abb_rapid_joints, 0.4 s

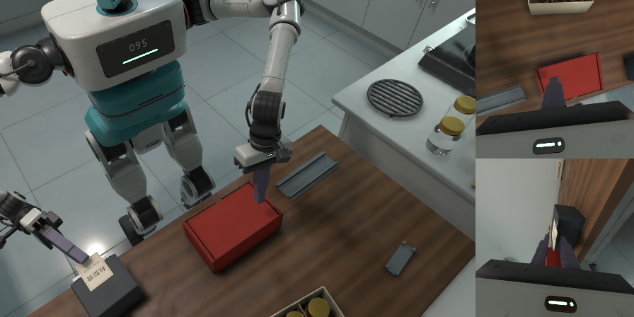R joints 40 91 -102 114 81 51 -104, 425 -360 77, 92 36 -12, -12 -1 -99, 28. L joints 112 17 -120 76 -64 62 44, 574 65 152, 16 -16 -98, -11 -98 14, 0. Torso joints 348. Base. Camera 942 -273 928, -50 37 -78, 60 80 0
T_ROB_R: MoveAbsJ [39.5,91.5,-101.9,114.3,80.5,50.6,-103.7], vmax, fine, tool0;
T_ROB_R: g_MoveTo 28.2;
T_ROB_L: MoveAbsJ [112.1,17.3,-119.8,76.5,-64.4,61.7,44.5], vmax, fine, tool0;
T_ROB_L: g_MoveTo 0.0;
Set_torso [347.9];
Set_base [0.0,0.0,0.0];

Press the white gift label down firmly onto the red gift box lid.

T_ROB_R: g_MoveTo 0.2;
T_ROB_L: MoveAbsJ [112.0,17.2,-119.7,76.4,-64.4,61.7,44.5], vmax, fine, tool0;
Set_base [0.2,-0.1,0.0];
